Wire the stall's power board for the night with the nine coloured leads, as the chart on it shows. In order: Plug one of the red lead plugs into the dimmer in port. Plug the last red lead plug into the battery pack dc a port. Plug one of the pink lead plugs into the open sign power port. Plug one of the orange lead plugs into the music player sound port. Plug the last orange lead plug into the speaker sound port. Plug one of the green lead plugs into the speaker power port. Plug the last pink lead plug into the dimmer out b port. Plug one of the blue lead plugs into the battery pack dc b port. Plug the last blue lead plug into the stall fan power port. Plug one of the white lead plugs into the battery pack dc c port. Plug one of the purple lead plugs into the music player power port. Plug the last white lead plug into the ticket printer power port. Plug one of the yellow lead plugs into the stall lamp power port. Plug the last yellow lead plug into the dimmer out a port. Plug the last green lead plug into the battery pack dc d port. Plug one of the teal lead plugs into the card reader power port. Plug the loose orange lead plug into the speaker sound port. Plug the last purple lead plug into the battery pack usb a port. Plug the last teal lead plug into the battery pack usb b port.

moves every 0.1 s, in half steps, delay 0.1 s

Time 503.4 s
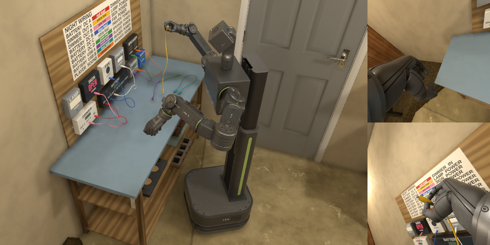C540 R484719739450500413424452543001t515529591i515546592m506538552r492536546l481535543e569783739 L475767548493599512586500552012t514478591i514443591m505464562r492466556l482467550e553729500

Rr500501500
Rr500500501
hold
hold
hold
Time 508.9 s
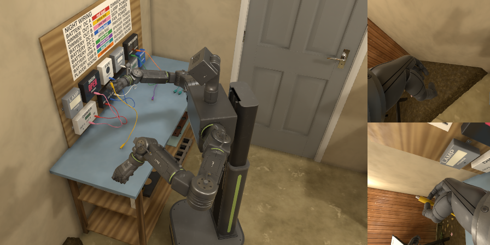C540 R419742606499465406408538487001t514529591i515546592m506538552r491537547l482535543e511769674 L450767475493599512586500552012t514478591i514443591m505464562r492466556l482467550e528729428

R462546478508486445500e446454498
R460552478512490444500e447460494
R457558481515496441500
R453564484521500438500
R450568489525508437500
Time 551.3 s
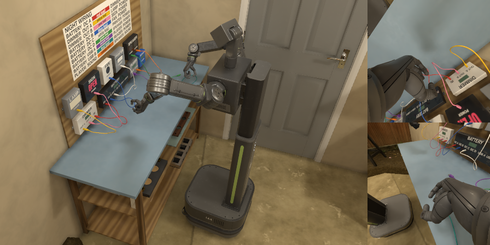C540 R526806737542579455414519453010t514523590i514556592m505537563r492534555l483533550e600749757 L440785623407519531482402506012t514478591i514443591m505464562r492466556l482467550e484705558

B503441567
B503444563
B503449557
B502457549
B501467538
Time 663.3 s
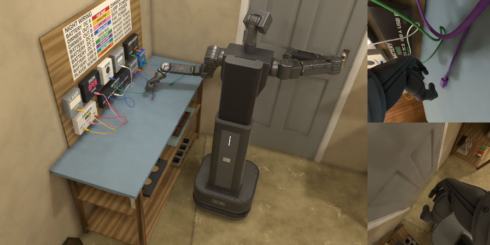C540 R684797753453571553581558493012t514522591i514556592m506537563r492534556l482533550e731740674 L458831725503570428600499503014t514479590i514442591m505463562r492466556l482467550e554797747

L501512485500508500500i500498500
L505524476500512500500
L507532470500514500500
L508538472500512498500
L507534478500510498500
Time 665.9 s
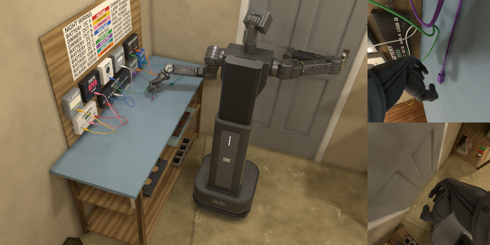C540 R684797753453571553581559493012t514522591i514556592m506537563r492534556l482533550e731740674 L461832723496569428600498492017t514481590i514440591m505463562r492466556l482467550e560799745

L486538473
L485536481
L487526489
L487518495502500500500
L483508498
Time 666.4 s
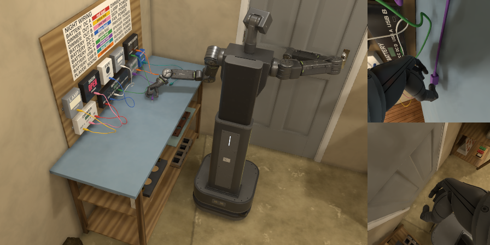C540 R684797753453571553581559493012t514522591i514556592m506537563r492534556l482533550e731740674 L458839719496569428600498493017t514481590i514440591m505463562r492466556l482467550e557802741

L482502500
L482498500
L484494502e486494509
L488486503
L495476505
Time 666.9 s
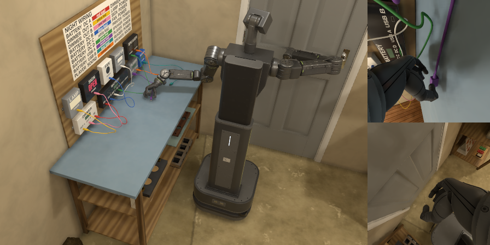C540 R684797753453571553581559493012t514522591i514556592m505537563r492534556l482533550e731740674 L455839719496570428600498493017t514481590i514440591m505463562r492466556l482467550e553802741

L499466515
L501460522
L502464526
L501472520
L501482512
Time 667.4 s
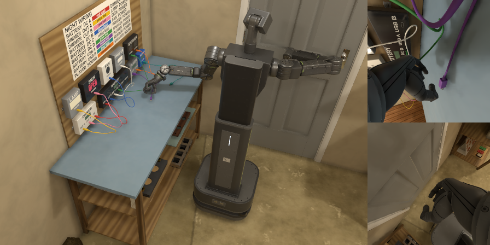C540 R684797753453571553581558493012t514522591i514556592m506537563r492534556l482533550e731740674 L455833723496570428600498492017t514481590i514440591m505463562r492466556l482467550e553799745

hold
hold
hold
L501508494
L503518487500502500500t500496499i500504499m500500499r500500499l501500499
L508532480500506500500t500499500i500502500m500501500
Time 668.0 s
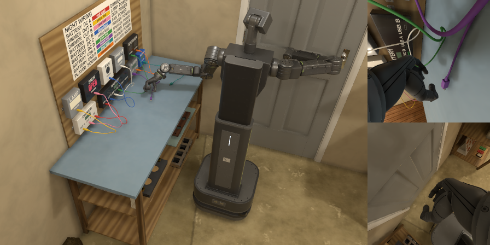C540 R684797753453571553581558493012t514522591i514556592m506537563r492534556l482533550e731740674 L455831724496570428600498493017t514481590i514440591m505463562r492466556l482467550e553799746

L509542475500508500500t500495499i501505499m500500499
L508544480t500501501i500500501m500500501
L505540485500504500500t500501501
L503530493l500500501
L501520496
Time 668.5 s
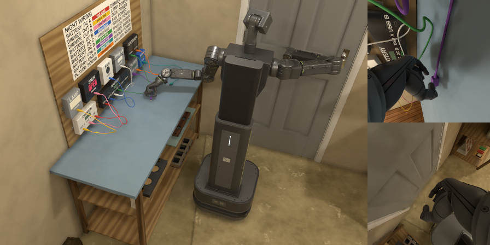C540 R684797753453571553581559493012t514522591i514556592m505537563r492534556l482533550e731740674 L456839721493569428599498489013t514479590i514443592m505463563r492466555l483467550e556802741

hold
hold
hold
Lt500497500i500503500
Lt500495500i500505500
Li500505500
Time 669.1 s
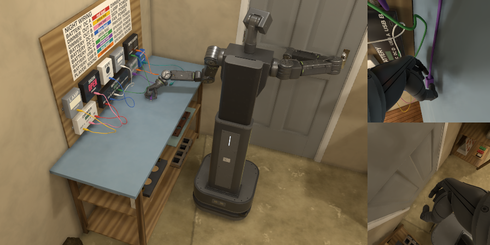C540 R684797753453571553581559493012t514522591i514556592m506537563r492534556l482533550e731740674 L456842720493569428599498488014t514480591i514442592m505463563r492466555l482467550e556803740

Li501505500
Lt501498500i501505500
Lt500498500i501505500
Lt500498500i500505500
Lt500497500i501506500
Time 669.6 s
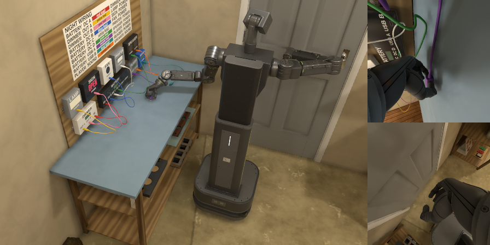C540 R684797753453571553581558493012t514522591i514556592m505537563r492534556l482533550e731740674 L456842720493570428599498488005t515474591i515450592m505463563r492466555l482467550e556803740

Lt501497498i501505497m500500499l500500499
Lt502487493i503513491m500500497r500500498l500500498
Lt503479485i504519483
Lt503476484i505520483m500500497r500500498l501500498
Lt503474482i505522482m500500497r500500498l501500498
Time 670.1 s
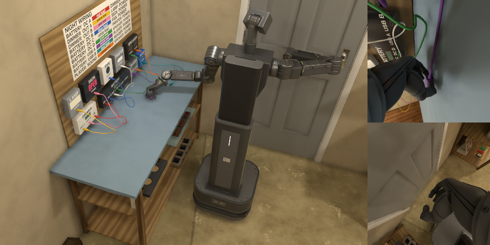C540 R684797753453571553581558493012t514522591i514556592m505537563r492534556l482533550e731740674 L456842720493570428599498488003t515474591i516453591m505463561r492466554l482467549e556803740

Lr500500498
Lm500500497r500500498l500500498
Lr500500498l500500498
hold
Li505523481m500500498r500500498l500500498
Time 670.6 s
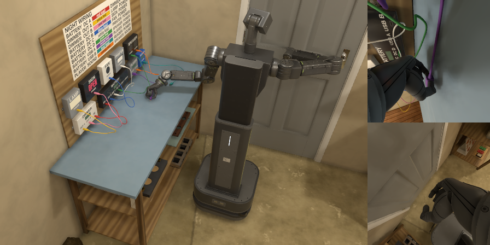C540 R684797753453571553581559493012t514522591i514556592m505537563r492534556l482533550e731740674 L456842720493570428599498488002t515473591i516453592m505463556r492466550l483467545e556803740

hold
L500498498
L500492498m500499498r499499498l500499499
L498474498501500504500
L498452500503496512500
L495424503508492525500
L491398504513488540500
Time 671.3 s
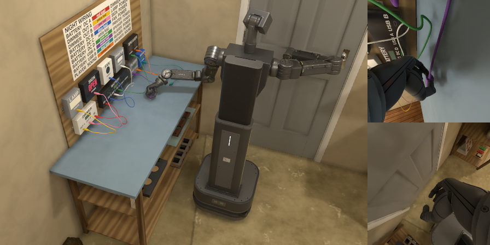C540 R684797753453571553581558493012t514522591i514556592m506537563r492534556l482533550e731740674 L456838720492570429599501489002t515472591i516453592m505462553r491465548l482466544e556802741

L484378504518490551500
L478370503519498555500
L476376501517510547500
L475394498511524532500
L476418493508534517500
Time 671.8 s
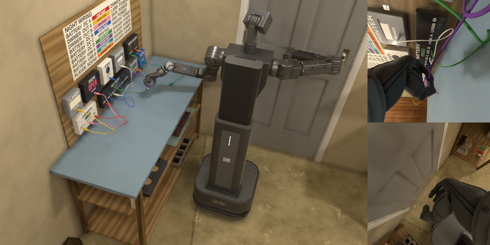C540 R684797753453571553581558493012t514522591i514556592m506537563r492534556l482533550e731740674 L452814722471572437594533494002t514472591i516453592m505462553r491465548l482466544e560801742

L480438492505542505500
L483454489504546499500
L488466491505550497500
L490474490505554497500
L491478490505556497500
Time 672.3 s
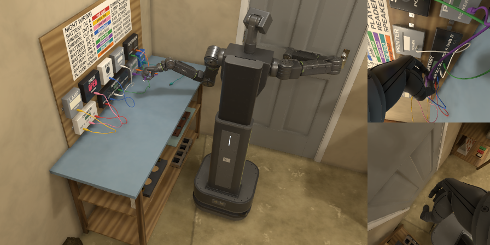C540 R684797753453571553581559493012t514522591i514556592m506537563r492534556l482533550e731740674 L447801721451573453587539470002t514472591i516453593m505462553r491465548l482466544e556807734

L493484489506558499500
L495488489505560503500
L496496491504560507500
L496500491501560514500
L490508494496562517500e484510356
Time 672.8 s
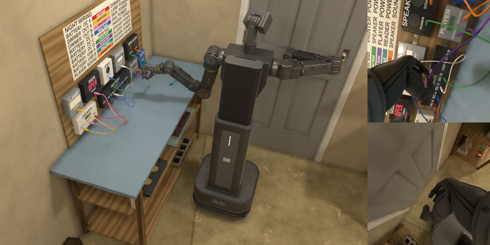C540 R684797753453571553581559493012t514522591i514556592m506537563r492534556l482533550e731740674 L446798721436574479567541438002t513472591i516453593m505462553r491465548l482466544e548816710

L483516498490564521500e478496351
L472524502485568522500e463482348
L458534505478568521500e443464351
L447542510471570519500e418450367
L435548513465570516500e398436394
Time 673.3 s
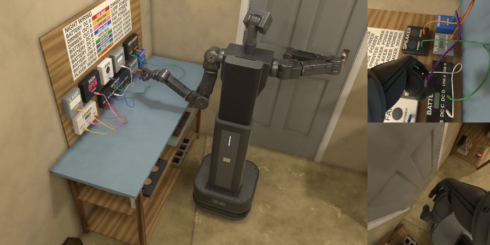C540 R684797753453571553581559493012t514522591i514556592m505537563r492534556l482533550e731740674 L441801723422563507525540412001t513472591i516453593m505462553r491465548l482466544e542815680

L428552518461566511500t506477483i506523480r500499499l500499499
L423552522460560505500
L423552524461548499500
L427546523463536492500
L441538520469524489500
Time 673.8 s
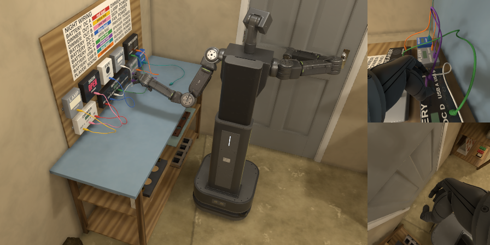C540 R684797753453571553581559493012t514522591i514556592m505537563r492534556l482533550e730740674 L426811728425561526479515403002t514472591i515453592m505462553r491465547l482465543e518801667

L456528514475516491500
L473518508484508493500
Lt503474481i506524479r500499500
hold
hold
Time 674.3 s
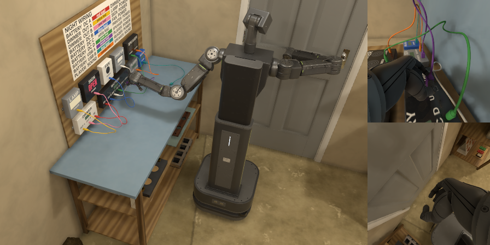C540 R683797753453571553581558493012t514522591i514556592m505537563r492534556l482533550e731740674 L418818731432569524468501405002t515472591i515453592m505462553r491464547l482465543e505792671

hold
hold
L496504499
L492510500500500498500
L486520503502500498500
L482526504501500496500
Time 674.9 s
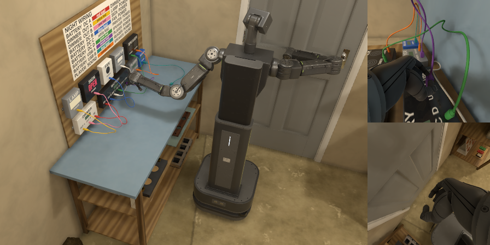C540 R684797753453571553581558493012t514522591i514556592m506537563r492534556l482533550e730740674 L417818731432570523468501405002t515472591i516453592m505462553r492464547l482465543e504792672

L484526504503500495500
L486520503
L488510501
L490504500
L490500502
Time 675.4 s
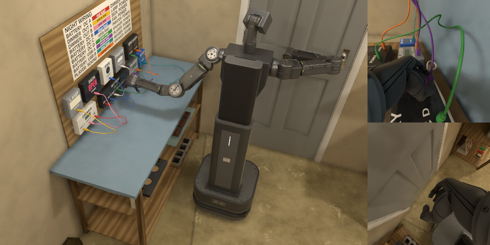C540 R683797753453571553581558493012t514522591i514556592m505537563r492534556l482533550e730740674 L414823733434571525468503405002t515472591i516453592m505462553r492464547l482465543e502791676

L492498502
L494496501502500500500
hold
L496500499498500500500
L496504499496500501500
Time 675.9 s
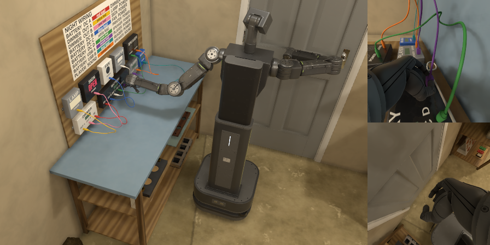C540 R684797753453571553581559493012t514522591i514556592m506537563r492534556l482533550e730740674 L412823733434571525468503405002t515472591i516453592m505462553r492464547l482465543e501790677

L496502499500500500500
L494500501506500499500
L492498502498502500500
L490500502488502503500
L490500502490502502500
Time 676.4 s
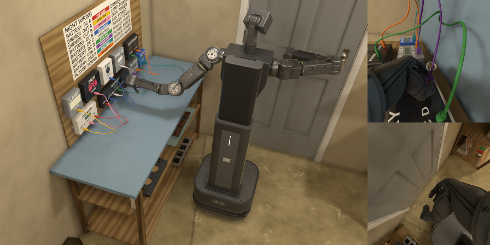C540 R684797753453571553581559493012t514522591i514556592m505537563r492534556l482533550e731740674 L412823733435571525467504406002t515472591i516453592m505462553r492464547l482465543e500790678

L490500502500502500500
hold
hold
hold
hold
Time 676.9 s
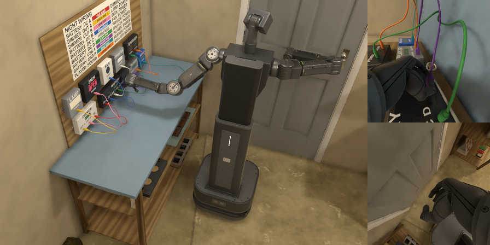C540 R684797753453571553581559493012t514522591i514556592m506537563r492534556l482533550e731740674 L412823733435572524466501406002t516472591i516453592m505462553r492464547l482465543e499789678

L496502499496498501500
L498502498495496503500
L496502499491498504500
L494502499489500505500
L492500502
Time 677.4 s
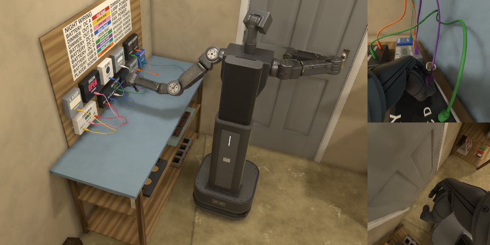C540 R684797753453571553581559493012t514522591i514556592m506537563r492534556l482533550e730740674 L412823733433571521467497406002t516472591i516453592m505462553r492464547l482465543e500789677

L488500503494504501500
L486502503
L484502504500504500500
L482502504500504500500
L482502504500506500500
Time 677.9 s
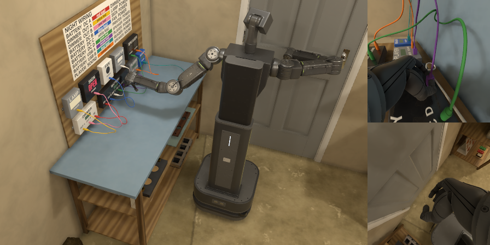C540 R684797753453571553581559493012t514522591i514556592m505537563r492534556l482533550e730740674 L411823734433571521465494407002t517472591i516453592m505462553r492464547l482465543e498788678

L481502504496506501500
L481504504490504502500
L483502506496502501500
L485502506502500500500
L483502506
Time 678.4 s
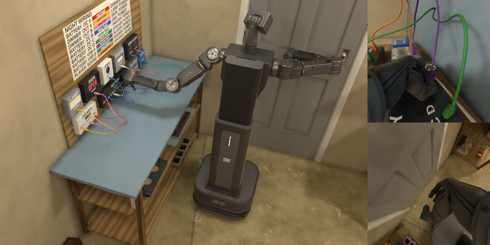C540 R684797753453571553581559493012t514522591i514556592m506537563r492534556l482533550e730740674 L410823734433571521462491408002t518472591i516453592m505462553r492464547l482465543e496786680

L483504506500500500500
L486504503
L492504502
L496504501500498500500
L500502500502496500500
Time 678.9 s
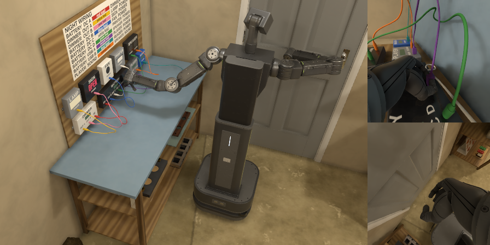C540 R684797753453571553581559493012t514522591i514556592m505537563r492534556l482533550e731740674 L409823734433571521462492408002t519472590i516453592m505462553r492464547l482465543e496786680

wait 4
L500500500
hold
hold
hold
Lt501475483i506524480
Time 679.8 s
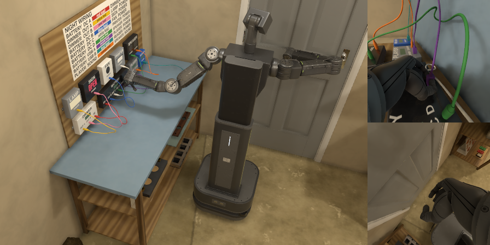C540 R684797753453571553581558493012t514522591i514556592m506537563r492534556l482533550e730740674 L410823734433571521463493407002t519472591i515453593m505462553r492464547l482465543e497787679

Lt499484490i504514489m500501503r500500501l501501503
Lt496497498i500499496m500502506r500502506l501502506
Lt496505500i499491499m500500506r500502505l500501504
Lt496506500i499490499m500500504
Lt497507501i499490501r500500502l500500501
Lt499503500i500496500m500500503
Li500499500r500500502
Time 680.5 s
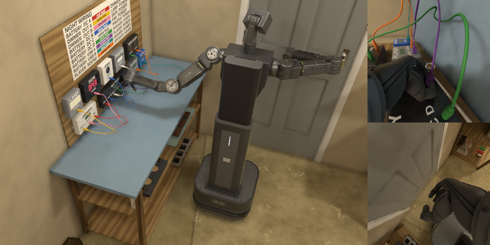C540 R683797753453571553581558493012t514522591i514556592m506537563r492534556l482533550e730740674 L409823734433571521463493407011t514477591i514443591m505463559r492466552l482466547e497787679

Lt500499499i500501500r500500502l500500501
Lt500499500l500500501
L502498498l500500501
L503496497
L509492496i500501501r500501501l501500501
L515484494i500501500
L525474492
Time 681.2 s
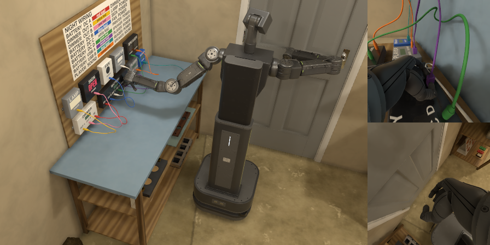C540 R683797753453571553581558493012t514522591i514556592m506537563r492534556l482533550e730740674 L410823734433571521464493407012t514478591i514443592m505463562r492466555l482467549e497787678

L534462488
L544452486t500502500i500498500
L553446482500496500500
L563448481497490503500
L572456484491482504500
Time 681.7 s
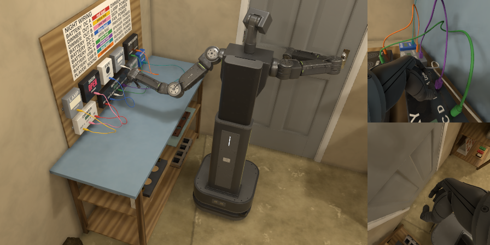C540 R683797753453571553581558493012t514522591i514556592m506537563r492534556l482533550e730740674 L417815732433571520464492407013t514479591i514443591m505463562r492467556l482467550e502789670

L578466490487474507500
L582476502486466509500e553530470
L588484515487462513500e555540491
L594486534489462517500e556550512
L602484551493466522500e556556530
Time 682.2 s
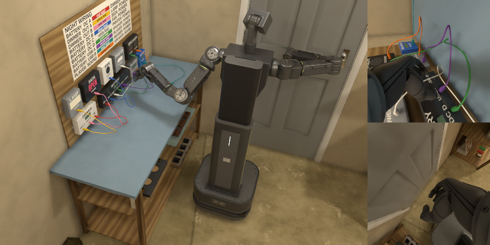C540 R684797753453571553581558493012t514522591i514556592m506537563r492534556l482533550e730740674 L433808730427568500484482403014t514479591i514442592m505463562r492467556l482467550e512794661

L612482567498470525500e546548531
L616484578502476526500e533536529
L616488584506482527500e525528529
L612494585513484528500e537540547
L605500583516482527500e558552565
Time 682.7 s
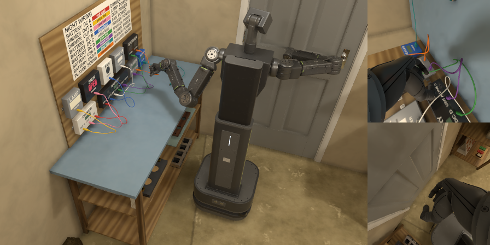C540 R684797753453571553581558493012t514522591i514556592m505537563r492534556l482533550e730740674 L457805743418554482508480402014t514479591i514442592m505463562r492467556l482467550e521803667

L601508582521476522500
L599518582527470512500e607560601
L597530583531466501500e617550607
L590548580530466489500
L580566574528470479500
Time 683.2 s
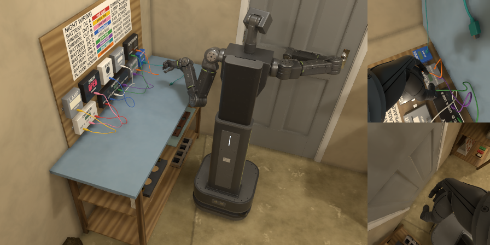C540 R684797753453571553581558493012t514522591i514556592m506537563r492534556l482533550e730740674 L478808760416547475528498404014t514479591i514442592m505463562r492467556l482467550e539815684

L563580561521478475500
L548586547512486473500
L532580532504492472500
L519568522499496476500e503500520
L511552514498498482500e492500510
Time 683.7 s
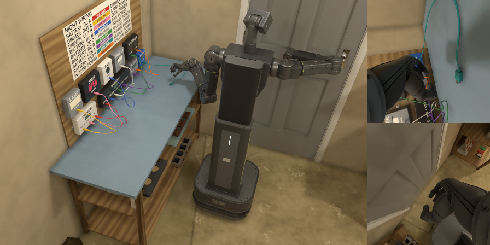C540 R684797753453571553581559493012t514522591i514556592m506537563r492534556l482533550e731740674 L492824773430564469544504410014t514479591i514442592m505463562r492467556l482467550e555817698

L506534507497500488500
hold
L500506500
hold
hold
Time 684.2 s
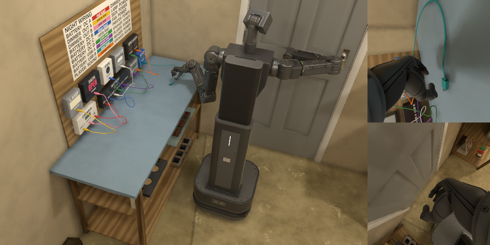C540 R684797753453571553581559493012t514522591i514556592m506537563r492534556l482533550e731740674 L494832775436569467544499410014t514479591i514442592m505463562r492467556l482467550e554817699

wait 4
L498500498
hold
hold
hold
L495506495500496500500
L491516490500490500500
L486532485500484498500
L481542482500480498500
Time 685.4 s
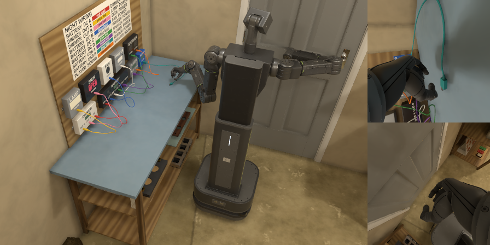C540 R684797753453571553581559493012t514522591i514556592m505537563r492534556l482533550e731740674 L493833774437569465547499412014t514479591i514442592m505463562r492467556l482467550e554817699

L484544483500484498500
L489538488500490500500
L496528493
L497520497
hold
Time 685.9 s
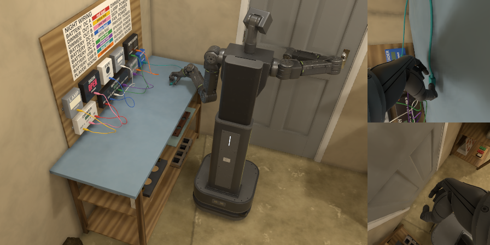C540 R684797753453571553581559493012t514522591i514556592m506537563r492534556l482533550e731740674 L491841771440569460555498416014t514479591i514442592m505463562r492467556l482467550e555817700

hold
hold
Lt500497500i500503500
Lt500495500i500505500
hold
Li501505500
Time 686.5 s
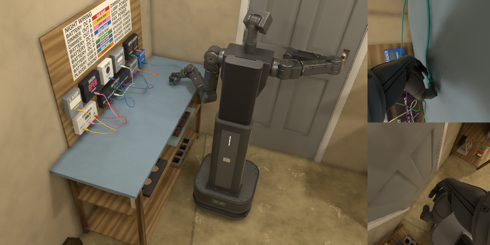C540 R684797753453571553581559493012t514522591i514556592m506537563r492534556l482533550e731740674 L491842771440569460555498416009t514476591i514445592m505463562r492467556l482467550e555817700

Li501505500
Lt501498498i501504498
Lt502488493i502512492m500500498r500500498l500500498
Lt503479487i504518486m500500497
Lt503477486i504519487r500500497
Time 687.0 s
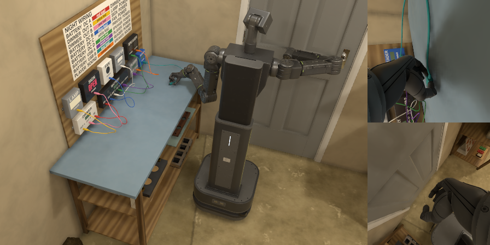C540 R684797753453571553581559493012t514522591i514556592m506537563r492534556l482533550e731740674 L491842771440569460555498416006t514475590i515449590m506463561r492467555l482467549e555817700

Lt504475485i505521487m500500497l500500498
Lt503475484r500500498
Li504521486m500500497r500500498l501500498
Li505521485r500500498l501499498
hold
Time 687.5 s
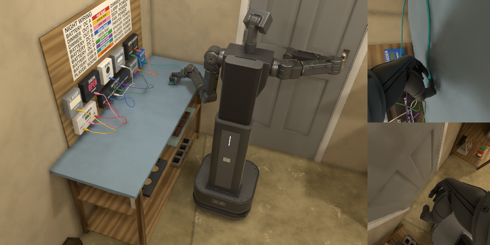C540 R684797753453571553581559493012t514522591i514556592m506537563r492534556l482533550e731740674 L491842771440569460555498416005t514474591i515449591m506463557r492467552l483467546e555817700

Lt504476483m500500498r500500498l500500498
L500498498
L500494498
L500484500498500500500m500499498r500499498l500499499
L498474500495502503500
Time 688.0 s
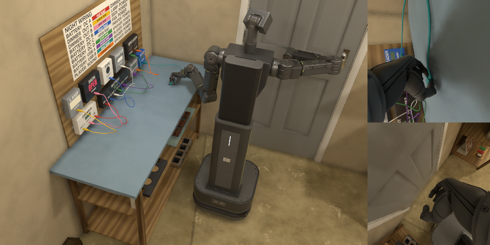C540 R684797753453571553581559493012t514522591i514556592m506537563r492534556l482533550e731740674 L491842771440569460555498416005t514474591i515449591m506463554r492467549l482466544e555817700

L495460503488506509500
L491446504476512514500
L483434506465514518500e493496532
L475426508453516521500r499499499l500499499e505494550
L469422509444516517500e516490568
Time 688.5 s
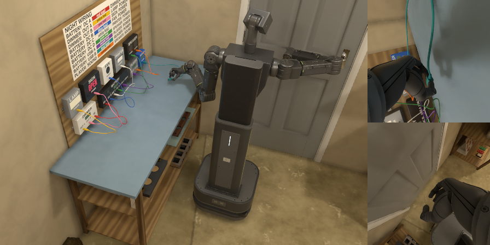C540 R684797753453571553581559493012t514522591i514556592m506537563r492534556l482533550e731740674 L489831772432558454549490414006t515474591i515449591m506462553r492466548l482465543e553817702

L463418510441514511500e515484583
L459416509439510502500e512476598
L453414509437504494500t503476482r500499500e518464617
L449414503435502486500e527446635
L447416500433500478500e530426647
